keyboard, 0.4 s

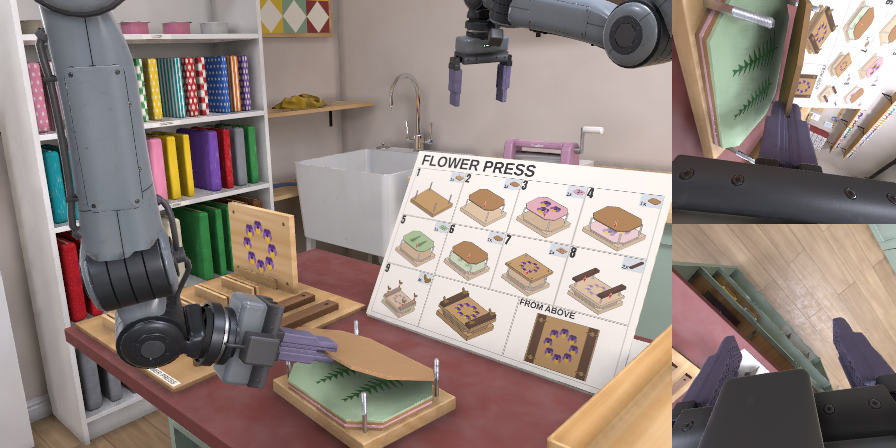R 291 87 1292, -1 99 16, 97 -3 24, 94. L -30 337 677, 85 36 39, 29 -93 22, 3. Base. Camera 1286, -1 26 97, 100 4 0

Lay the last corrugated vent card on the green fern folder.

L> f3 z33
